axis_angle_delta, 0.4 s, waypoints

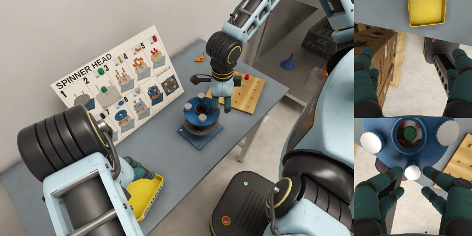R 342 -22 165, -7 -4 -100, 47 -88 0, 28, tips 19 -22 131, 19 22 131, -19 22 131, -19 -23 131. L 351 389 316, 0 0 -100, 0 -100 0, 112, tips 19 66 131, 19 -66 131, -19 -66 131, -19 66 131. Base. Camera 184 406 739, 36 -44 -82, -82 -57 -5

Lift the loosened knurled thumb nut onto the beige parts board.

right position: -0.3 0.3 0.0; rotation: 0.00 0.00 -1.00 17.5; gripper: 2.8; thumb: 0.0 0.0 0.0; index: 0.0 0.0 0.0; middle: 0.0 0.0 0.0; ring: 0.0 0.0 0.0
left position: 0.0 0.1 0.0; rotation: 0.43 -0.90 0.06 0.1
base: 0.0 0.0 0.0
